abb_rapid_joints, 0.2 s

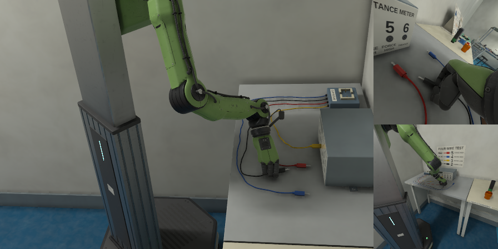R joints -23 35 86 -84 132, 196 -505 -6, 5 -8 -100, -54 -84 5, 0, tips 18 37 104, 19 54 106, 7 44 72, -10 40 64. Torso joints 853. Base. Camera -705 -1388 1061, 46 69 -56, 79 -60 -9
MoveAbsJ [-23.1,35.1,86.1,-83.8,132.2], vmax, fine, tool0;
g_MoveTo 0.0;
Set_thumb [17.8,36.6,104.2];
Set_index [19.1,53.8,106.3];
Set_middle [6.8,43.5,71.5];
Set_ring [-9.8,40.1,63.6];
Set_torso [853.0];
Set_base [0.0,0.0,0.0];

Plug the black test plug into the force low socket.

MoveAbsJ [-23.5,35.5,86.9,-84.8,132.2], vmax, fine, tool0;
g_MoveTo 0.1;
Set_thumb [18.8,40.5,103.6];
Set_index [20.0,49.0,104.6];
Set_middle [6.8,43.5,68.5];
Set_ring [-9.8,40.1,60.6];
